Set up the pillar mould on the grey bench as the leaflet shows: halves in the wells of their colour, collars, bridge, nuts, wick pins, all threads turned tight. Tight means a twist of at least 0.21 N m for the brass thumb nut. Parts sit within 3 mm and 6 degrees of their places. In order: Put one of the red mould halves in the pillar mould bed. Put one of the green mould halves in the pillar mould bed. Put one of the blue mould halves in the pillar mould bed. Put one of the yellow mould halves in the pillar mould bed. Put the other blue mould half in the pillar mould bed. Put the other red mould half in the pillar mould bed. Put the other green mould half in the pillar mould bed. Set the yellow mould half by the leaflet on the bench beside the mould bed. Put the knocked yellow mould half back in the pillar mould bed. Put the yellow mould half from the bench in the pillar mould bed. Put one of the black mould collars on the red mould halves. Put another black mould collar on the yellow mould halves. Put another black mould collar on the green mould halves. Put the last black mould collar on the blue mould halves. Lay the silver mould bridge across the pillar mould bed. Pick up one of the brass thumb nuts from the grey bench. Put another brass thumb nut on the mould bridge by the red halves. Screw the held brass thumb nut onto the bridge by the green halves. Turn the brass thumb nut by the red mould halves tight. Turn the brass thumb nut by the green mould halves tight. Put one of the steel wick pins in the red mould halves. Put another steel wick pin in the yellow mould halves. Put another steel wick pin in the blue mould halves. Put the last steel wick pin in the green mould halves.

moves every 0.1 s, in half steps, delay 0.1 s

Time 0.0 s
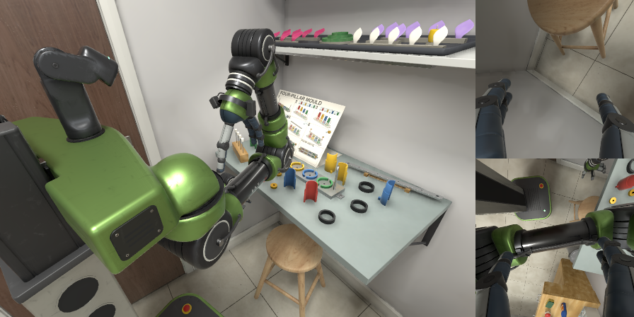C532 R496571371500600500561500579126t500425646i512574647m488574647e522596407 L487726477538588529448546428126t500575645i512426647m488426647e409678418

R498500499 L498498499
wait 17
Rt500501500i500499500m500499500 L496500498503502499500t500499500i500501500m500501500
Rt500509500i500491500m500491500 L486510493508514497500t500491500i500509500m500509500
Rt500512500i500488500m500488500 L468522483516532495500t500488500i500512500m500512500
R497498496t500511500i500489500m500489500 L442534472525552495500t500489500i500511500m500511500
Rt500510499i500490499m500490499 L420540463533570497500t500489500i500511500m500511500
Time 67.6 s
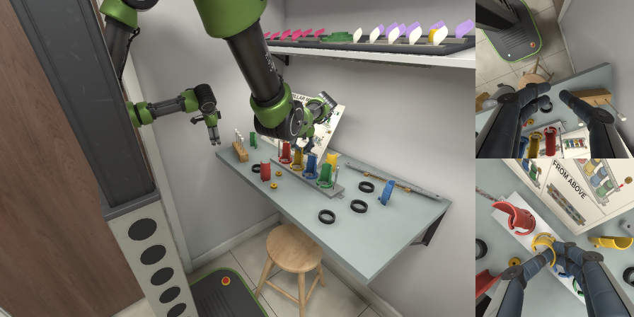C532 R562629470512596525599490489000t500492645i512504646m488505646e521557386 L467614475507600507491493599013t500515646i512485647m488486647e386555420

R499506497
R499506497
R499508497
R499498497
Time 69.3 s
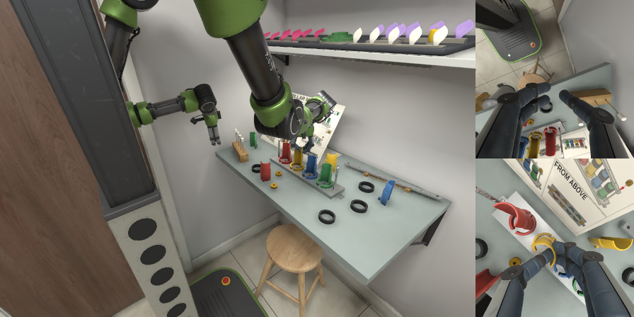C532 R561629470512596524599490490000t500492645i512504646m488505646e522557386 L467614475507599507491493599013t500515646i512485647m488486647e386555420

R498506499
R498506499
R498506499503500499500
R501508498
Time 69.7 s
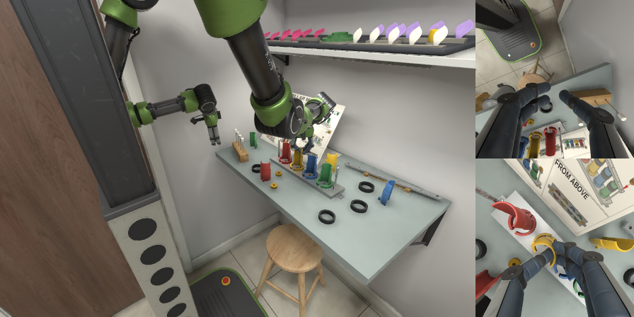C532 R561630470512596525599490490000t500492645i512504646m488505646e522556387 L467614475507600507491493599013t500515646i512485647m488486647e386555420

R501510498
R501510498
R501510498
R501508498
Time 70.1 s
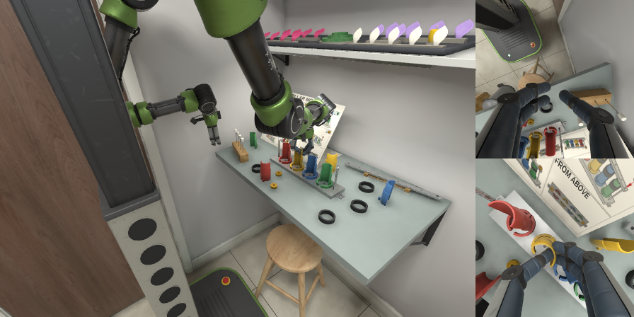C532 R561632471512596525599490490000t500492645i512504646m488505646e522556387 L467614475507599507491493599013t500515646i512485647m488486647e386555420

hold
hold
hold
R499498497
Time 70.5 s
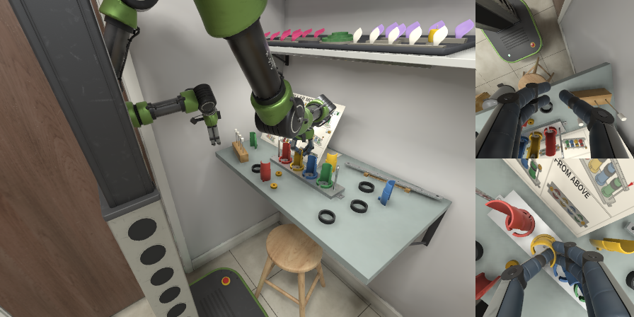C532 R562632471513596526599490490000t500492645i512504646m488505646e522556387 L467614475507599508491493599013t500515646i512485647m488486647e386555420

hold
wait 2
R498500499t500509496i500492497m500490496
Rt500504498i500496498m500495498
Rt500499500i500501500m500501500
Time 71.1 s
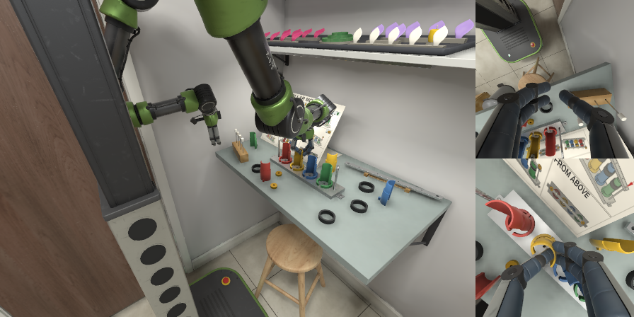C532 R562632471512596525599490490000t500492645i512504646m488505646e522556387 L467614475507599507491493599013t500515646i512485647m488486647e386555420

Rt500498500i500502500m500502500
Rt500497500i500503500m500503500
Rt500496500i500504500m500504500
Rt500494500i500507500m500507500
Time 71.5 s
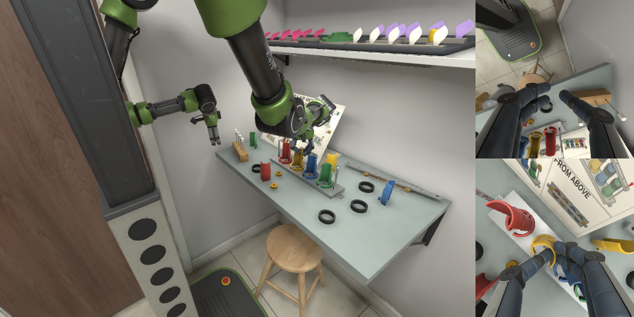C532 R562632471512596525599490490001t500489645i512507646m488508646e522556387 L467614475507600507491493599013t500515646i512485647m488486647e386555420

R499498497t500496500i500507500
hold
hold
hold
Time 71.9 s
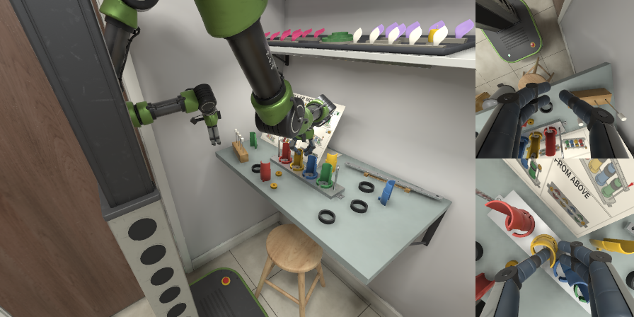C532 R562632471512596525599490490012t500485645i512514646m488514646e522556387 L467614475507599507491493599013t500515646i512485647m488486647e386555420

R499482497
R499460497t500499500i500501500m500501500
R515442485498482495500
R539436468498458486500
R568446448500428475500
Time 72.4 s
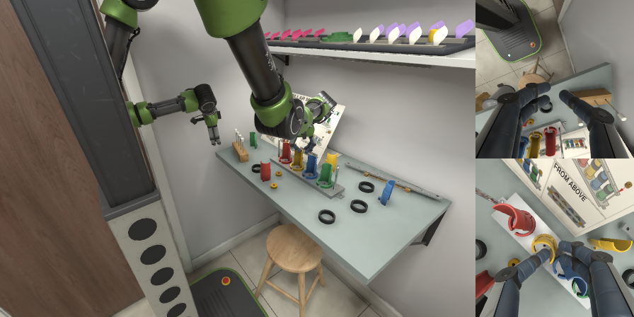C532 R563627470513596526599488494014t500484645i512515646m488515646e522557386 L467614475507600507491493599013t500515646i512485647m488486647e386555420

R593460429499406468500
R605478415499390463500
R611492404495384461500
R611504395493380462500
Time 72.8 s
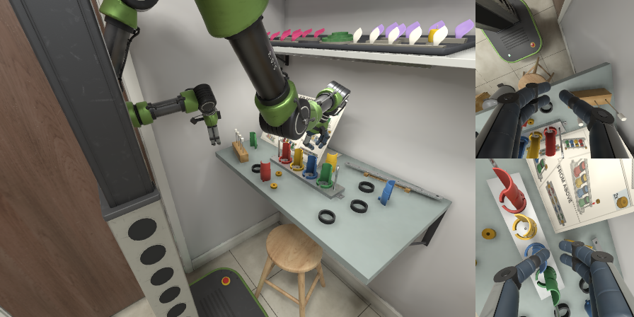C532 R575621461515593533590473535014t500484645i512515646m488515646e526556385 L467614475507599507491493599013t500515646i512485647m488486647e386555420

R611508391488378462500
R610510388485376465500
R611508387480376465500
R611508387475378466500
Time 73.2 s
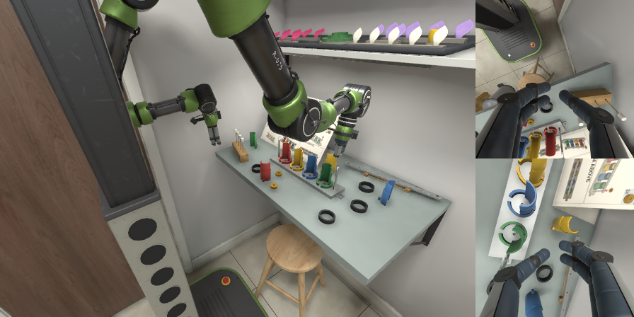C532 R593622446510592538542461582014t500484645i512515646m488515646e531555381 L467614475507599507491493599013t500515646i512485647m488486647e386555419

R609506386469378468500
R604508392467384469500
R596510399465392473500
R581512414470408475500
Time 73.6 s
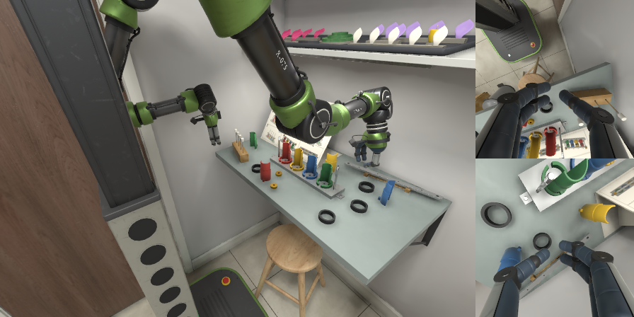C532 R612623426503596528468474591014t500484645i512515646m488515646e535555376 L467614475507599507491493599013t500515646i512485647m488486647e386555420

R563512431476428481500
R540510453484452487500
R523506474491474491500
hold
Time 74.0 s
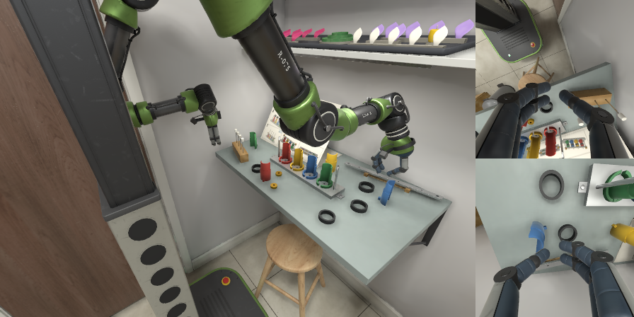C532 R622625416502598518436488576014t500484645i512515646m488515646e536555374 L467614475507599508491493599013t500515646i512485647m488486647e386555420

R502500496
hold
hold
hold
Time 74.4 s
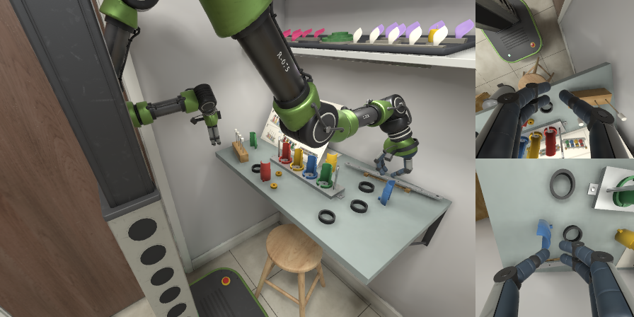C532 R623626415504599516432491573014t500484645i512515646m488515646e536555373 L467614475507599508491493599013t500515646i512485647m488486647e386555420

R501520494
R504540488
R504554488
R502554492
R500540496
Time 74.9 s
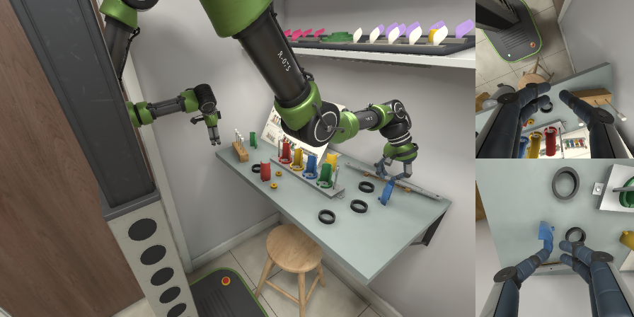C532 R624630414504599516432491573014t500484645i512515646m488515646e537554374 L467614475507599508491493599013t500515646i512485647m488486647e386555420

hold
hold
Rt500503500i500497500m500496500
Rt500504500i500496500m500495500
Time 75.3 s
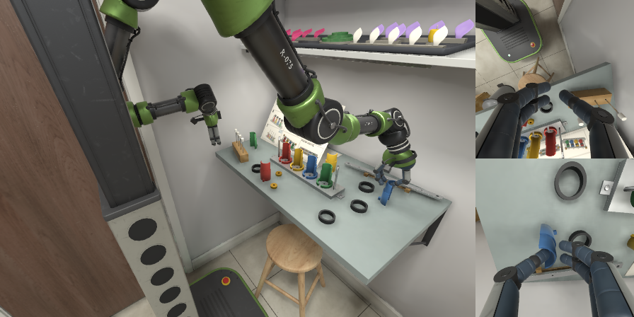C532 R624636413504599517432490573014t500484645i512515646m488515646e539553374 L467614475507599508491493599013t500515646i512485647m488486647e386555420

hold
Rt500504500i500496500m500495500
Rt500504500i500496500m500495500
Rt500504500i500496500m500495500
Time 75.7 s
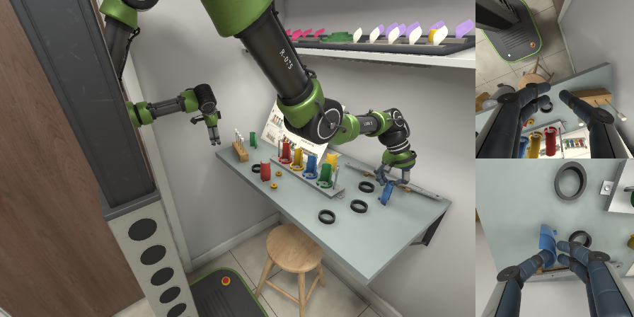C532 R624636413504599516432491573006t500488645i512511646m488510647e539553374 L467614475507599508491493599013t500515646i512485647m488486647e386555420

Rt500504500i500496500m500495500
Rt500504500i500496500
Rt500502499i500499499m500498499
Rt500506497i500496498m500495497
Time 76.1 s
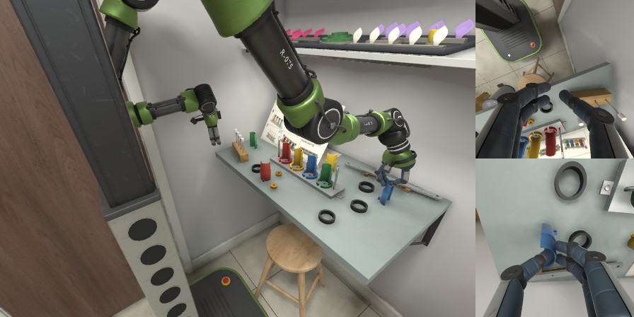C532 R624636413504599516432491573000t500491646i512507647m488506647e539553374 L467614475507599508491493599013t500515646i512485647m488486647e386555420

Rt500510494i500493496m500491495
Rt500511494i500492496m500491495
R498496499t500511495i500491497m500491496
R498484499i500492497
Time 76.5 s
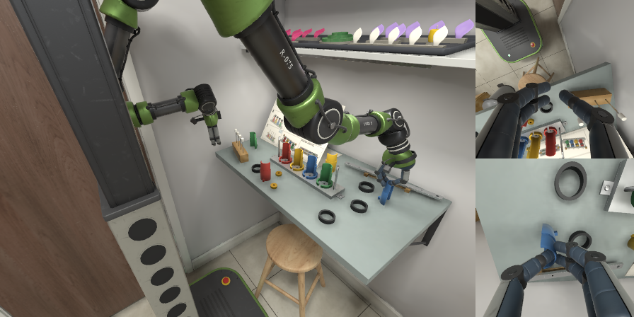C532 R624636413504599516432491573000t500493644i512507646m488505646e539553374 L467614475507599508491493599013t500515646i512485647m488486647e386555420

R498470499
R498462499
R498464499
R496474498
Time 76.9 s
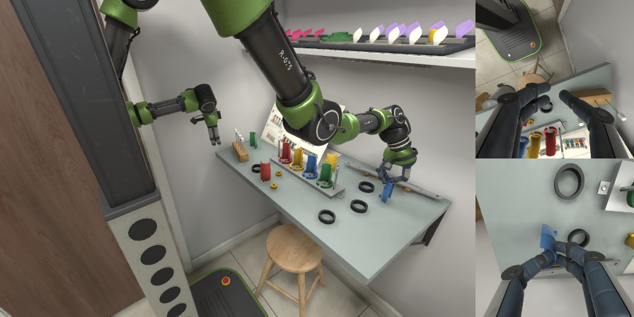C532 R624632413504599516432491573000t500493644i512506646m488505646e537555373 L467614475507599508491493599013t500515646i512485647m488486647e386555420

hold
hold
hold
hold
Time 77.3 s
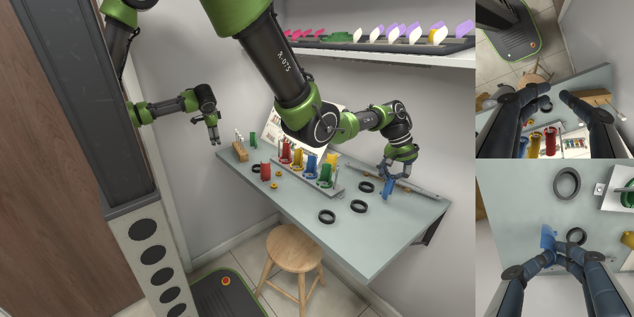C532 R624629413504599516432491573000t500493644i512506646m488505646e537555373 L467614475507600508491493599013t500515646i512485647m488486647e386555420

R487476507501494498500
R474452516504484497500
R444432534508468493500
R416424549514452490500
R390420564518438487500
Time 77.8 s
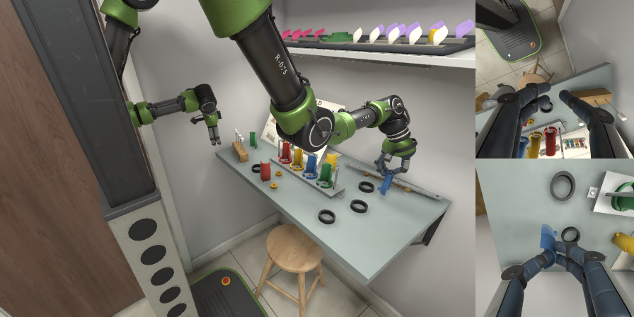C532 R619622417504598519425490565000t500493644i512506646m488505646e529560370 L467614475507600508491493599013t500515646i512485647m488486647e386555420

R377420571521428486500
R369422574523424487500
R363428573521420491500
R358440566512418499500
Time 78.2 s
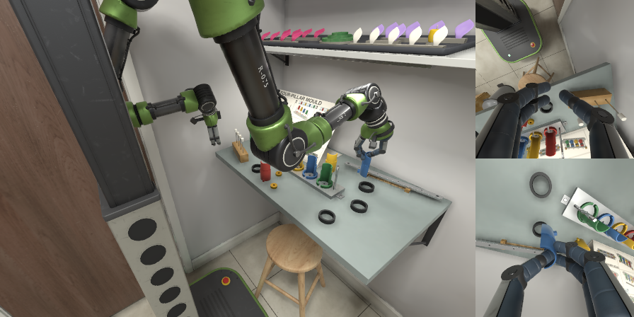C532 R600610428502595531405491532000t500493644i512506646m488505646e513567363 L467614475507599508491493599013t500515646i512485647m488486647e386555420

R351458557500414504500
R349494547484412510500
R353532543472414510500
R373572549470420502500
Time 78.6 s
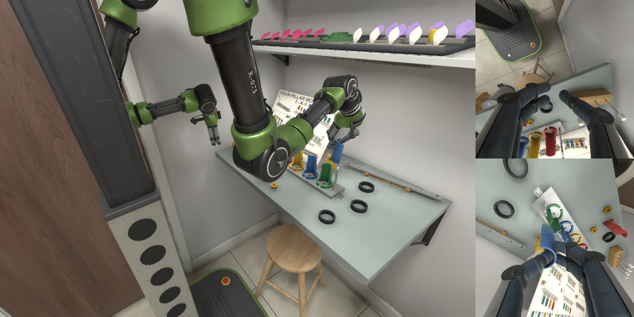C532 R580604436488595529401490492000t500493644i512506646m488505646e507568361 L467614475507600508491493599013t500515646i512485647m488486647e386555420

R398596557476428494500
R433600560486442488500
R461590557494456486500
R490568545499474488500
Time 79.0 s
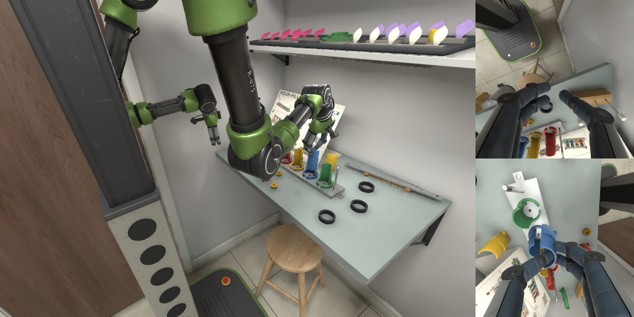C532 R561619446482598507413488452000t500493644i512506646m488505646e505568364 L467614475507599508491493599013t500515646i512485647m488486647e386555420

R509546534501486494500
R515524519
hold
R504504502
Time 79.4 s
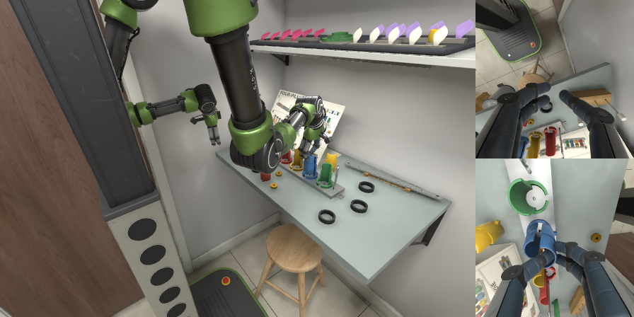C532 R562627451485599505417491444000t500493644i512506646m488505646e507567367 L467614475507599507491493599013t500515646i512485647m488486647e386555420

hold
hold
R499498497501500498500
hold
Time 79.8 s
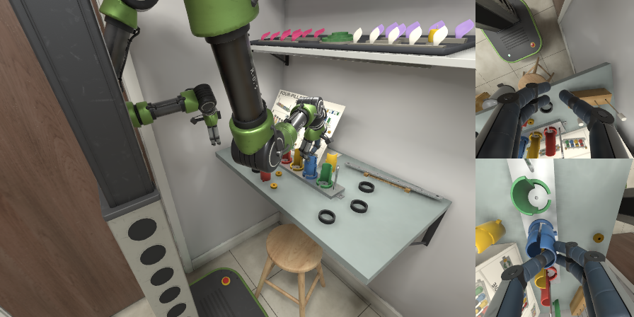C532 R562627451486599505417491444000t500493644i512506646m488505646e507567367 L467614475507599507491493599013t500515646i512485647m488486647e386555420

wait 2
R498498499
R500500500
R504502502
R505502503
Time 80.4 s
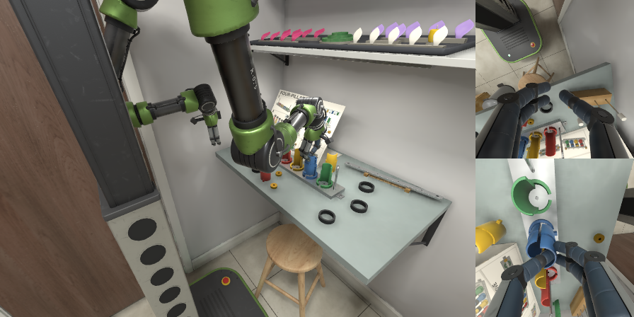C532 R563627452486599506417492444000t500493644i512506646m488505646e507567367 L467614475507600507491493599013t500515646i512485647m488486647e386555420

R505504503499502502500
R504504502
R503506499
R501508498
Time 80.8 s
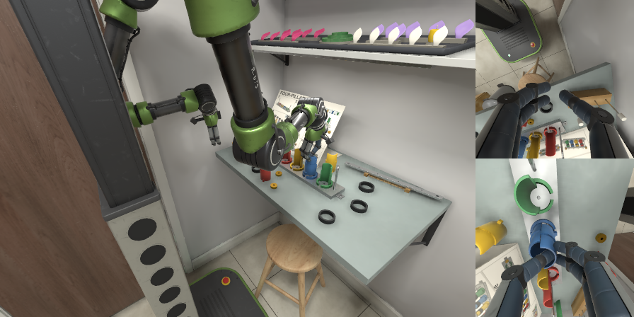C532 R564628452485599505417491445000t500493644i512506646m488505646e508567369 L467614475507600507491493599013t500515646i512485647m488486647e386555420

R501508498
R499506497
R499506497
R498508499
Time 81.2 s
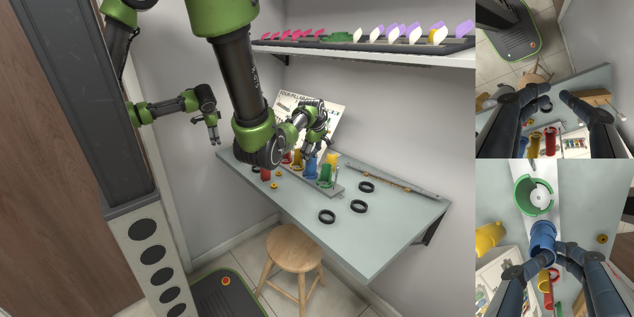C532 R564629452485599505417491445000t500493644i512506646m488505646e508567369 L467614475507600507491493599013t500515646i512485647m488486647e386555420

R498510499
R498510499
R497510496
hold
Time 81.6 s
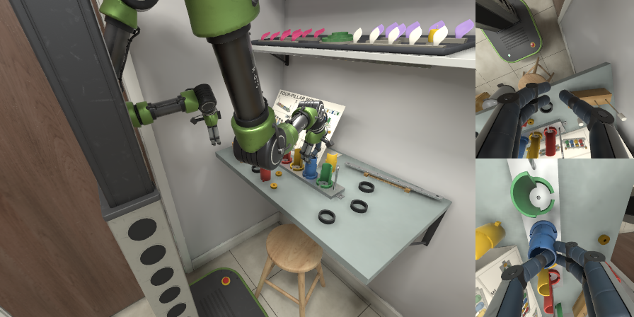C532 R564631452485599505417491445000t500493644i512506646m488505646e508567369 L467614475507600507491493599013t500515646i512485647m488486647e386555420

R497504496
hold
Rt500509496i500491496m500490496
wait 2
Rt500505498i500496498m500495498 Lt500501500m500499500
Rt500501500i500501500m500501500
Rt500499500i500502500m500502500
Rt500497500i500503500m500503500
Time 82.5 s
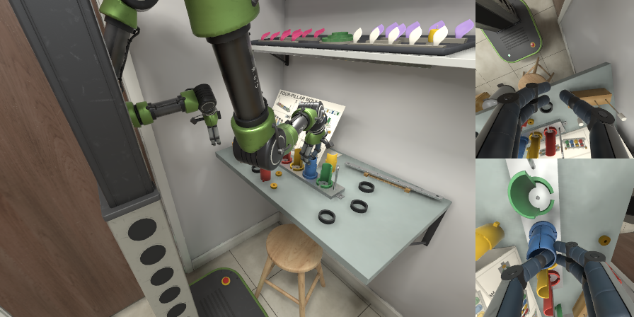C532 R564632452485599505417491445000t500492645i512507646m488507647e508567369 L467614475507599507491493599014t500516646i512485647m488485647e386555420

Rt500496500i500504500m500504500
Rt500494500i500505500m500507500
Rt500494500i500505500
Rt500496500
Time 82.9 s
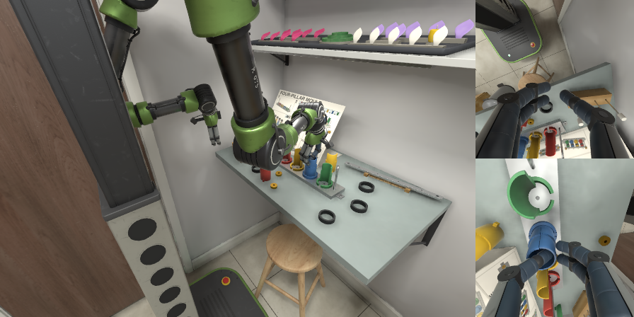C532 R564632452485599505417491445009t500487645i512512646m488512646e508567369 L467614475507600507491493599014t500516646i512485647m488485647e386555420

hold
Rt500499501i500501501
R500484500 L510502494500502500500
R500462500 L532506485496508503500
R496444482501504498500 L560514475494516503500
